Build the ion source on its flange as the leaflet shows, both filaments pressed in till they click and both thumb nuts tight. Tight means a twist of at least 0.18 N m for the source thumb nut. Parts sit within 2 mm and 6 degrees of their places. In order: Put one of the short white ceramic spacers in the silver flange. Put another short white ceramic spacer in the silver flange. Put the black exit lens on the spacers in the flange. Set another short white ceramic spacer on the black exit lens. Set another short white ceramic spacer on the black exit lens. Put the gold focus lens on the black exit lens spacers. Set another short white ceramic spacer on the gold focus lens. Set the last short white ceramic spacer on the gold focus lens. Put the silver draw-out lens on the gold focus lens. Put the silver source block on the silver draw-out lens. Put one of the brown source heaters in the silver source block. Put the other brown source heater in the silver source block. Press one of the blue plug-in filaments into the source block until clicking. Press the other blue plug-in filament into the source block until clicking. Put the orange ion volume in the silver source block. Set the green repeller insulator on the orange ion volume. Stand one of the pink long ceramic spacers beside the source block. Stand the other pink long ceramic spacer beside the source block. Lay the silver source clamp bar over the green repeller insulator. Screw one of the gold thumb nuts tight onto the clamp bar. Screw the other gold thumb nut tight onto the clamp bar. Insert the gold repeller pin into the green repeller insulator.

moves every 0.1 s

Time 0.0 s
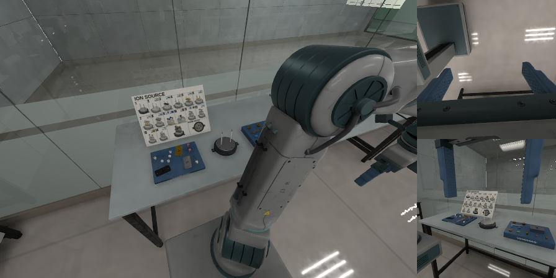C545 R623599311499600500593501538110e538522296

hold
R498500504
R496500510
R491500521500499500500
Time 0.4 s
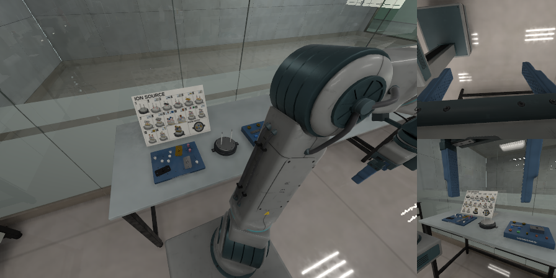C545 R621599314499600500593501538110e538522296

R486501533
R481501543500498500500
R479501549499496499500
R477501551499495499500
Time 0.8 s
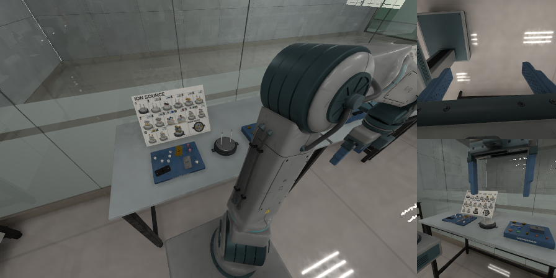C545 R613599332500600499591500542110e535522298

R474501550499495500500
R471501548500495500500
R469502547500495500500e489503513
R465502545499495500500
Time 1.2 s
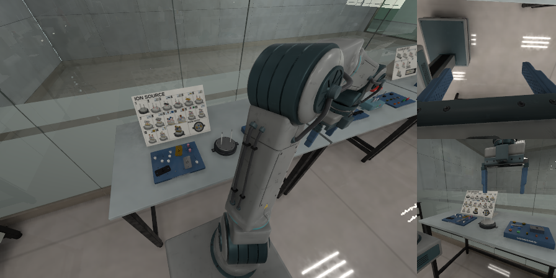C545 R601600352500600498588501548110e531523303

R462502542499495499500
R459502538500495499500
R456502534500495500500
R453502530500495500500
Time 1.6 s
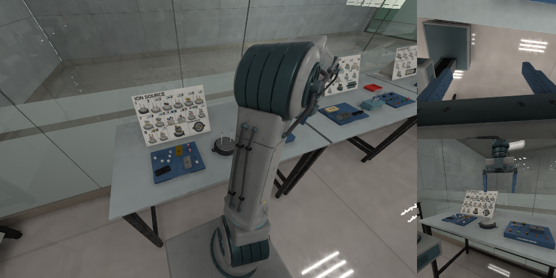C545 R583601368502600497584500554110e526523305

R450503526499495500500
R447503520499495500500
R446503516499495499500
R445503511500495499500
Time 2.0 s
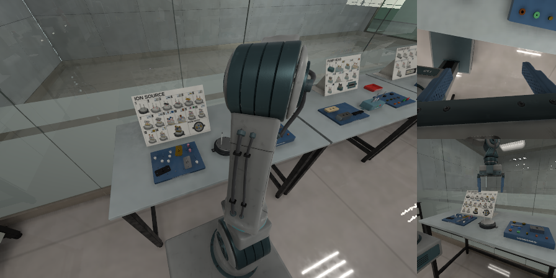C545 R563602375503600496580500560110e521523302

R444503506500496500500
R444502502500496500500
R444503499499495500500
R447503496499495500500
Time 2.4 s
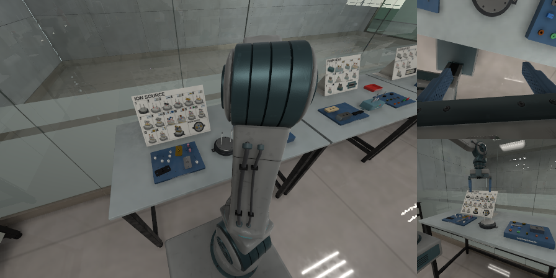C545 R537603376505600495575500566110e519521296

R451503494
R462502494
R474501495500499500500
R486500498
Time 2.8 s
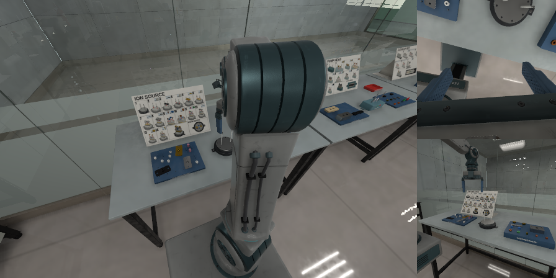C545 R523604373505600495574499567110e519520292

R495500499
hold
hold
R500500500
B500500498
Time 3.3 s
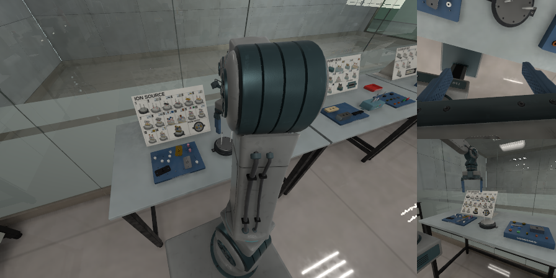C545 R522604373505600495574500567110e519520292

B500500492
B500500483
B500500473
R501500500 B500500465
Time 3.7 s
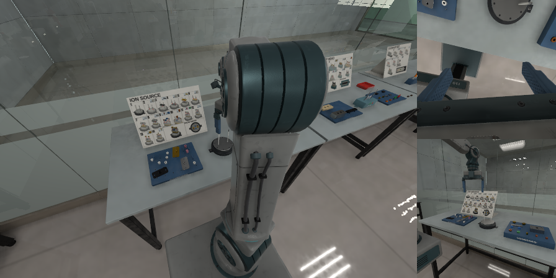C545 R522604373505600495574500567110e519520292

B500500458
R501500500 B500500451
B500500444
B500500438
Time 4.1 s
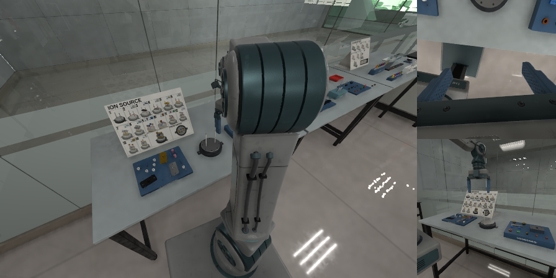C545 R522604373505600495574500567110e519520292

R501500500 B500500433
B500500428
B500500423
B500500419
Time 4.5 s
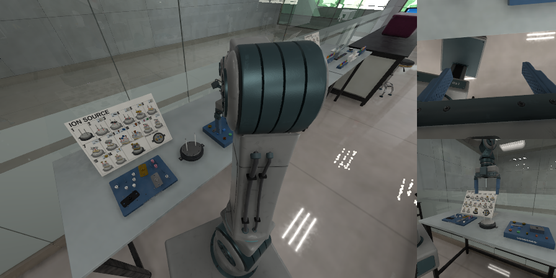C545 R522604373505600495574500567110e520520292

B500500416
B500500414
B500500413
B500500413
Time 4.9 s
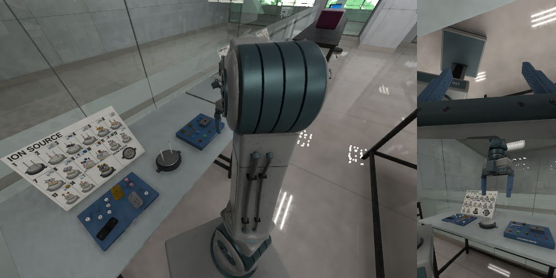C545 R522604373505600495574500567110e519520292

B500500414
B500500416
B500500418
B500500421
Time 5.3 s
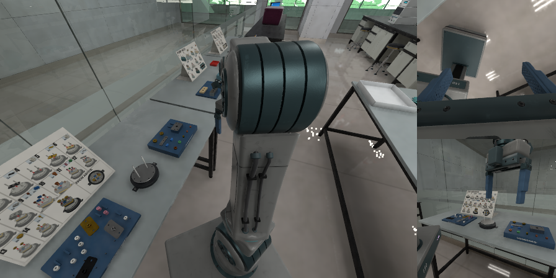C545 R522604373505600495574500567110e519520292

B500500425
B500500430
B500500436
B500500442
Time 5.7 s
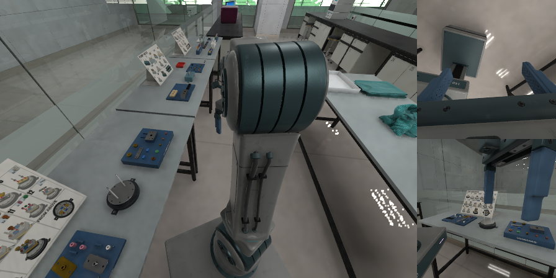C545 R522604373505600495574500567110e519520292

B500500449
B500500456
R499500500 B500500464
B500500472
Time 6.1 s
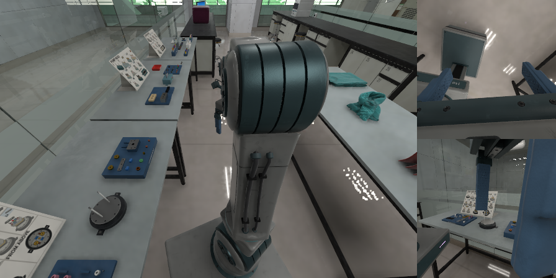C545 R522604373505600495574500567110e519520292

B500500480
B500500489
R499500500 B501500498
B503500509
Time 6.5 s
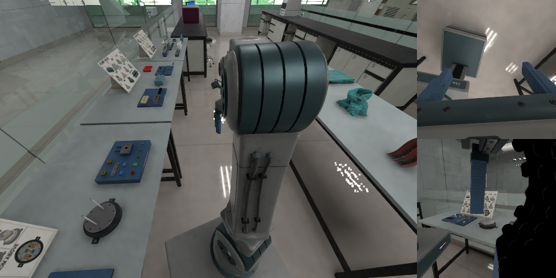C545 R522604373505600495574500567110e519520292

B506500522
B509500536
R499500500 B513501548
B516501557
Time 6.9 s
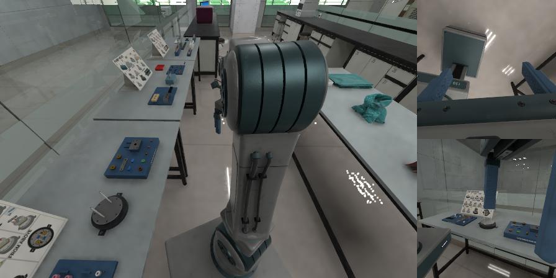C545 R522604373505600495574500567110e518520292

B519501565
B521501571
R499500500 B523502577
B523502580
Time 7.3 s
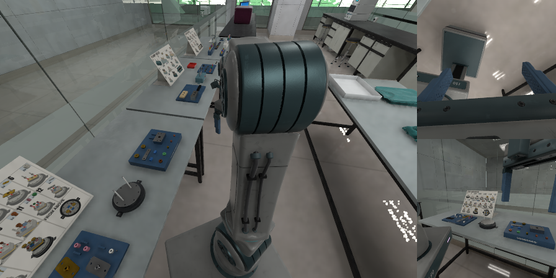C545 R522604373505600495574500567110e518520292

B523502580
B523502577
B522502575
B520502569
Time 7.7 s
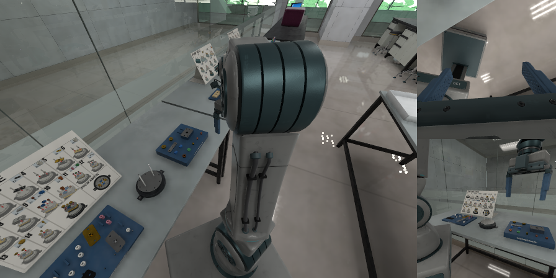C545 R522604373505600495574500567110e519520292

B518501561
R501499499 B516501552
B513501542
R501500500 B509501531
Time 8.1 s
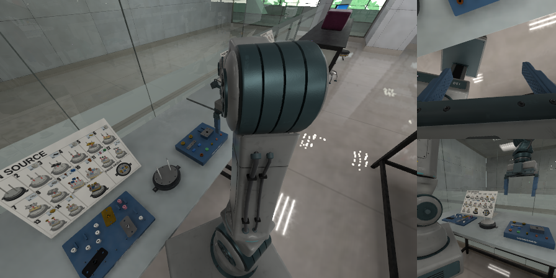C545 R522604373505600495574500567110e519520291

B505500518
hold
R501500500
hold
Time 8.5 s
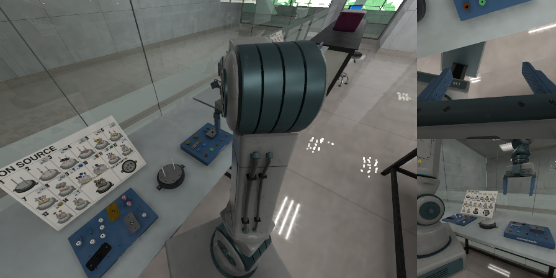C545 R522604373505600495574500567110e519520292

hold
hold
R494501495
R487501490
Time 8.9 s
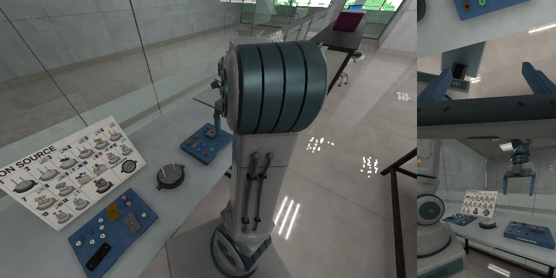C545 R521604372505600495574500567110e519520291

R477502481
R468503475500499500500
R462504470499498500500
R459505468499498499500
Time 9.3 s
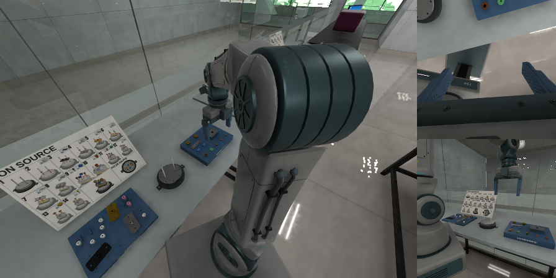C545 R509605363506600495573500568110e523519284

R458505468499498499500
R459504468499498500500
R459504468498498500500
R459505467498498500500
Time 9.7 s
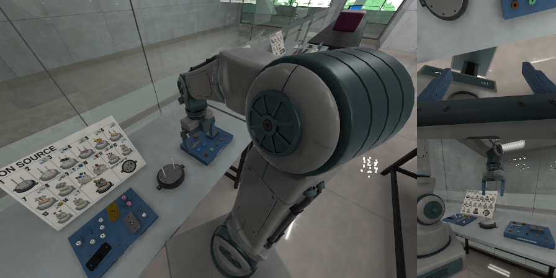C545 R492607349507600494571499570110e526519279

R459505467499498499500
R459505467499498499500
R459505468499498500500
R459505468498497500500
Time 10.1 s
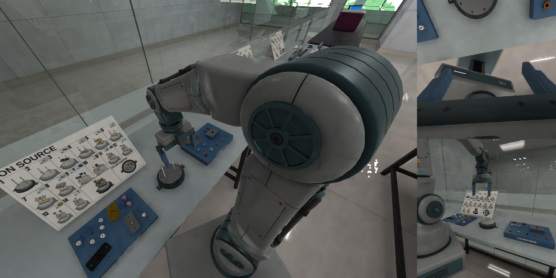C545 R475609335509599493569499572110e524519278

R459504468
R459504468499498500500
R459505468499498500500
R459505467498498499500
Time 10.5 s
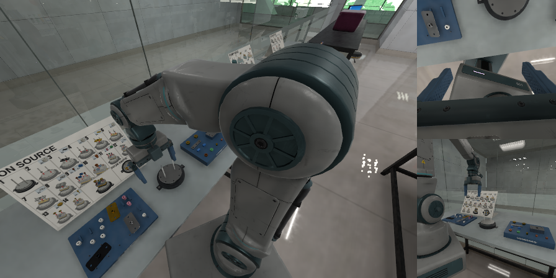C545 R458611321511599492567499575110e518519280

R459504467498498500500
R459505468499497500500
R459505468499498500500
R459505468499498499500
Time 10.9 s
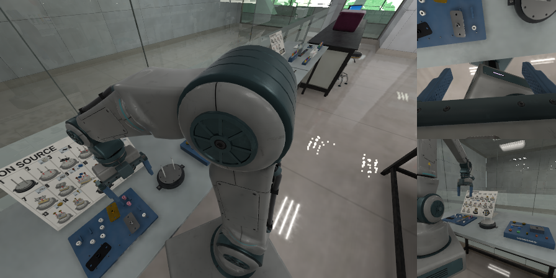C545 R440613307512599490564500577110e508520282

R459504467499498499500
R460504467499498500500
R461505469499498500500e469509497
R464505472
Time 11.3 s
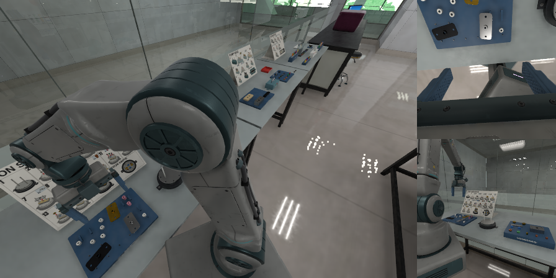C545 R424615294514599490562499579110e495524282

R473503478
R483501486
R492500494
hold
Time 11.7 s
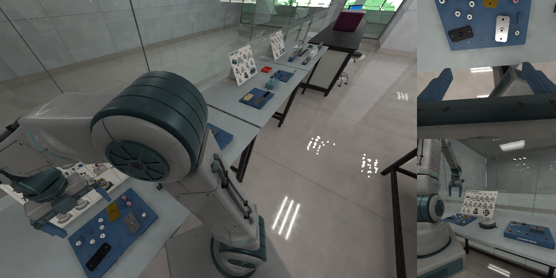C545 R415616287514598490562499579110e488526282

hold
R501500500
hold
hold
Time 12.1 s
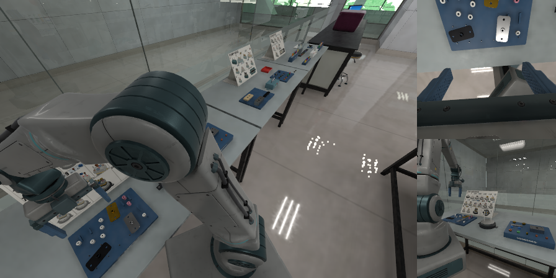C545 R415616287514598490562500579110e488526282

R502505504499500500460
R506512508499500499460
R510524515498500498460
R514534520497500496460
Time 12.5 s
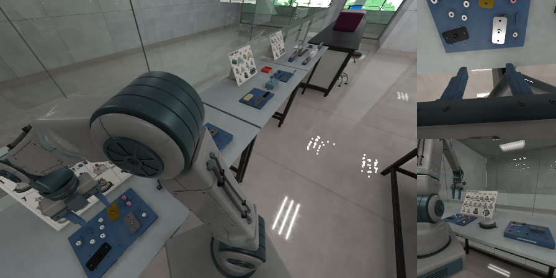C545 R418623291516598487562500579045e487527283

R517541526496500495467
R519544528496500494500
R520545528495500494500
R519545526495500494500
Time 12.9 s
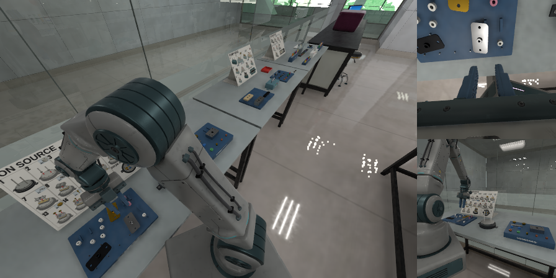C545 R426642302524595481562500579026e479532290

R518544521496500495500
R517541513497500496500
R512531505498500497500
R507520500
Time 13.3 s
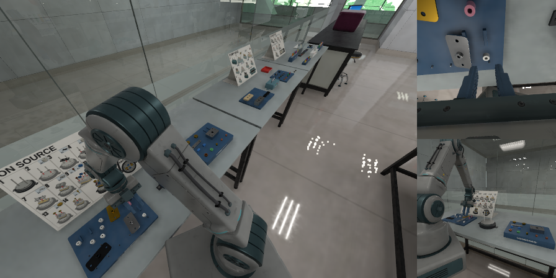C545 R432657307530593477562500579026e471538297

R503509498
hold
hold
R500500500
R500501500500500500496
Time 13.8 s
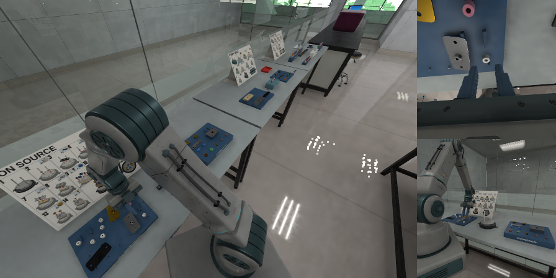C545 R432659307530593477562500579026e470539298

R501505499
R503511498
R505518496
R506522494
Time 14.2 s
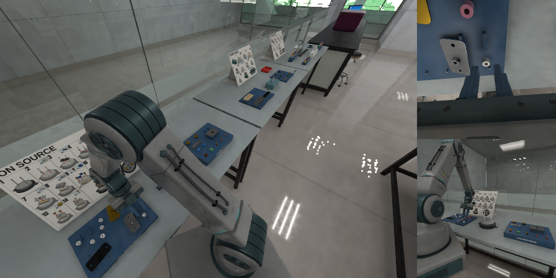C545 R433662306530593477562500579022e468541299

R506519495
R504513497
R502506498
hold
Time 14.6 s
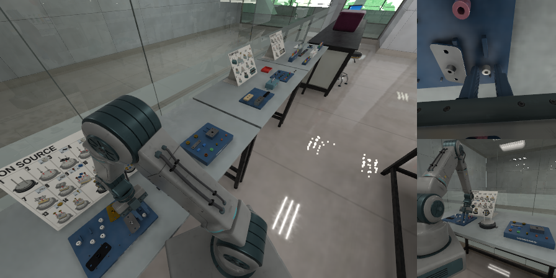C545 R435669304530593477562500579022e465543299

R500500500500499500486
hold
hold
hold
R500500500500501500495
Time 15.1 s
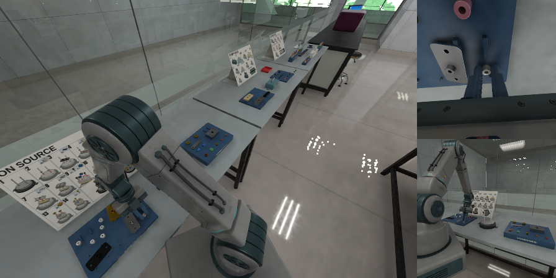C545 R435669304530593477561500579013e465543299

hold
hold
R500495500
R500487500
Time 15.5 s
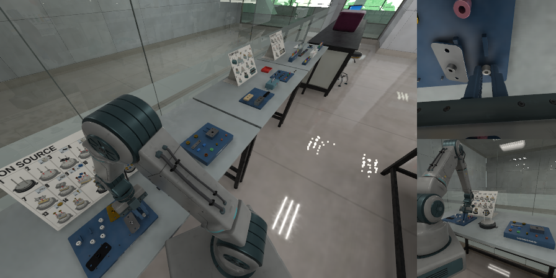C545 R435667304530593477562500579013e466543299

R502475502
R504466507
R507463519
R511464530
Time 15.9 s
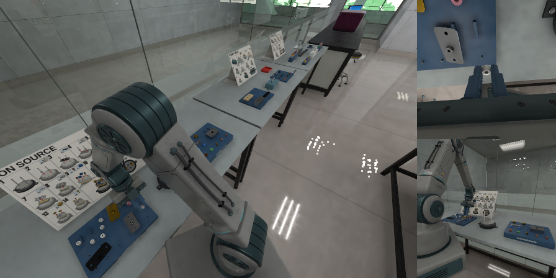C545 R437654310529593477562500579013e474536298

R514466537
R515469540
R516471541
R517472541
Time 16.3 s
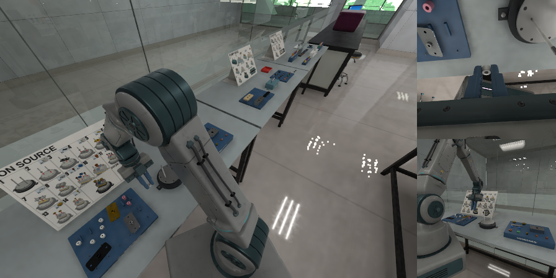C545 R443641326529593476562500579013e482532300

R519476543
R520482544
R522489545
R524494545e502504513
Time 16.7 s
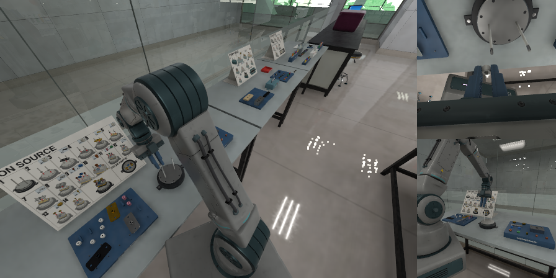C545 R452634345529593476562501579013e487532305

R524498542
R521500535
R514504524
R507507512
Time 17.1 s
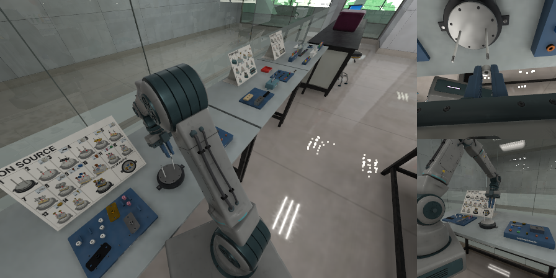C545 R459634358529593476562501579013e487534311

R502506505
R501503501
hold
hold
hold
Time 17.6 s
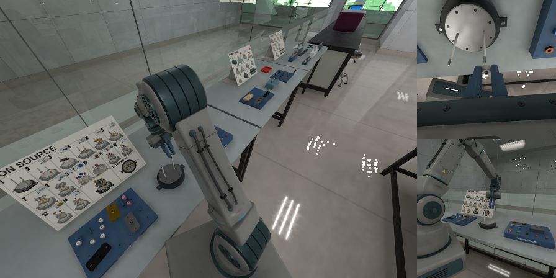C545 R459636358529593477562500579013e486535312

R499501500
R499502500
R498503500
R498503500
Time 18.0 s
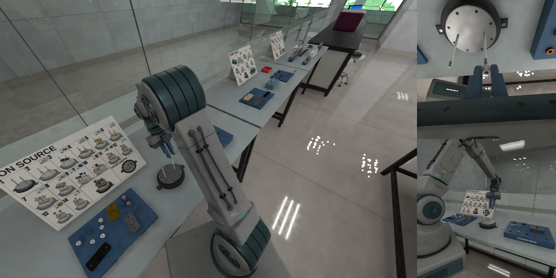C545 R459637358530593476562500579013e486535312

R498504500
R499505500
R500506500
R501505500498500502500
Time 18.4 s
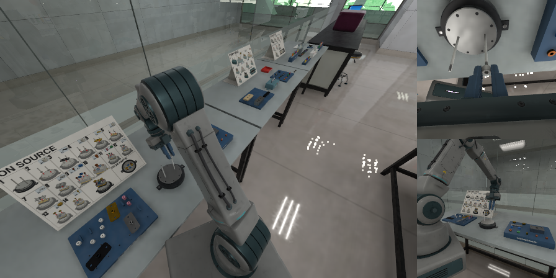C545 R458638358529593476562501579013e485536313

R501506501496500504500
R501506501495500504500
R501505501
R500505500499500501500
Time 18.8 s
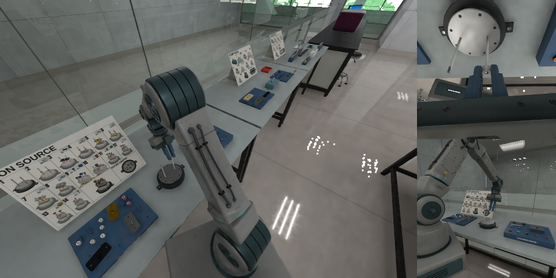C545 R458641359525592471562508578013e486537316

R500504500
R500502500
hold
hold
R500507500
